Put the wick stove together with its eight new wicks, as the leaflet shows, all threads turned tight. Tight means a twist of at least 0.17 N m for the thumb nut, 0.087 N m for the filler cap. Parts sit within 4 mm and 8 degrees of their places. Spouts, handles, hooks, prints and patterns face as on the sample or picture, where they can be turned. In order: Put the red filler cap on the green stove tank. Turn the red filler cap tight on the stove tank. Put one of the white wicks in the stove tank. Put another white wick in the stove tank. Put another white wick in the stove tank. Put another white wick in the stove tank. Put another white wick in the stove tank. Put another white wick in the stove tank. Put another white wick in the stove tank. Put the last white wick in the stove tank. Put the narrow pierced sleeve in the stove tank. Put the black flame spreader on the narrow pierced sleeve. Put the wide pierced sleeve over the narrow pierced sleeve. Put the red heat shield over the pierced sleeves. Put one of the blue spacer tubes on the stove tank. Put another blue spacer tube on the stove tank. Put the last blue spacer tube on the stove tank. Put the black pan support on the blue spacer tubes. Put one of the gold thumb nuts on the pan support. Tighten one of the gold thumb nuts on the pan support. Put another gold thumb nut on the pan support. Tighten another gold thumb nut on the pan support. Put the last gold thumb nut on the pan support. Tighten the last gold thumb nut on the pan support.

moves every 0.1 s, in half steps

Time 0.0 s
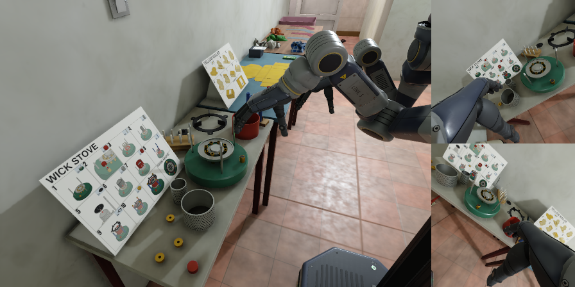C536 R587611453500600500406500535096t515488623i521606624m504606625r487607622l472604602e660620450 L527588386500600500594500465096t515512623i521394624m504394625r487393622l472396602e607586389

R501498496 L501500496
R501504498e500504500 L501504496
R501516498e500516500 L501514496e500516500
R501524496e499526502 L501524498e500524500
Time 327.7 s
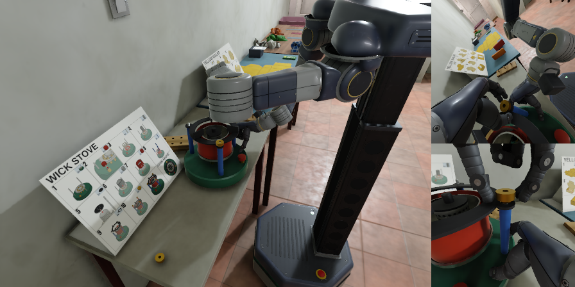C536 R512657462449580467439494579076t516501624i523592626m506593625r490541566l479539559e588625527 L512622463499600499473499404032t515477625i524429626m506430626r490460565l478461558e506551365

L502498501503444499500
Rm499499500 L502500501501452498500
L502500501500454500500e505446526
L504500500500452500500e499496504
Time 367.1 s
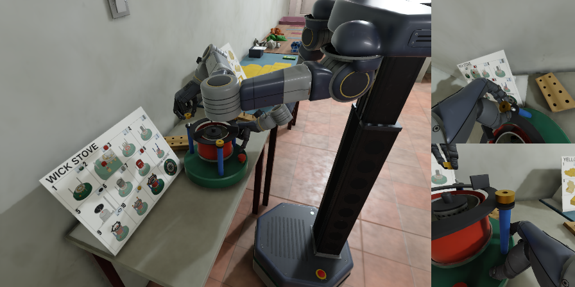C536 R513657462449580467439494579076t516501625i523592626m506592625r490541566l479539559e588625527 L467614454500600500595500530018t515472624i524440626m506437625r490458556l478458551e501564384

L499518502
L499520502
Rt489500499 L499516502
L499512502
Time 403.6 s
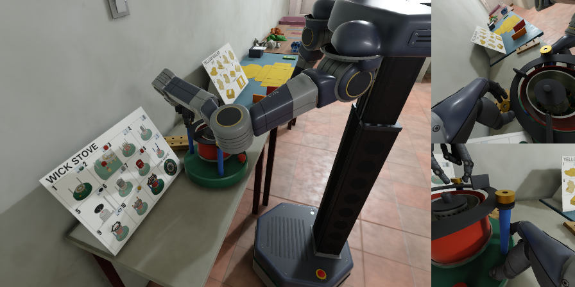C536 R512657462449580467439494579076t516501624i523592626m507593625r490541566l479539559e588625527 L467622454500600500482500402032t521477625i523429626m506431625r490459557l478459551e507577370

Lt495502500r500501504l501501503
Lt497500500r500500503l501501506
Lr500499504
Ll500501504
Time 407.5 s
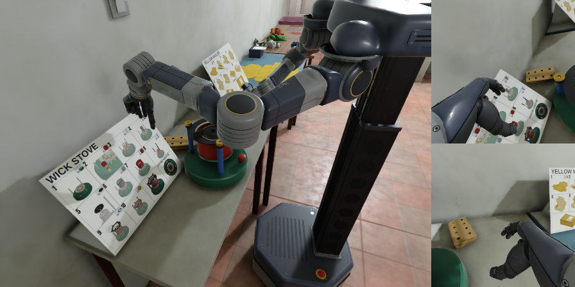C536 R504647504449581469439492579075t515501625i523592626m506592625r490541566l479539559e594598560 L437602427500600500557500418076t515499625i523408626m506408626r490460566l478461560e510563357

hold
hold
hold
hold
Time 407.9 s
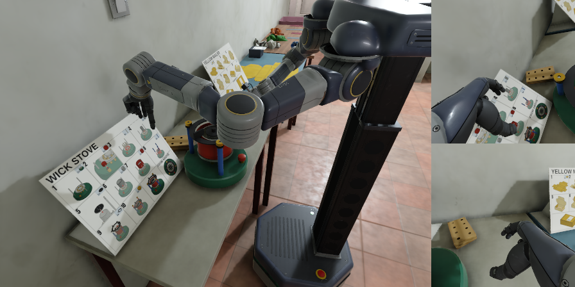C536 R504647504449581469439492579075t515501625i523592626m506592625r490541566l479539559e594598560 L437602427500600500557500418076t515499625i523408626m506408626r490460566l478461560e510563357

done
